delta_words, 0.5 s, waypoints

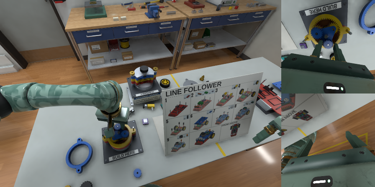R 496 452 154, 0 99 -11, 100 0 1, 110. L -98 475 221, 0 100 1, -99 0 15, 37. Base. Head 0 50. Camera 567, 0 77 64, 100 0 0

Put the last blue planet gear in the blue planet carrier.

L right 16 up 52 near 11 cw 16 B500500500 E499501
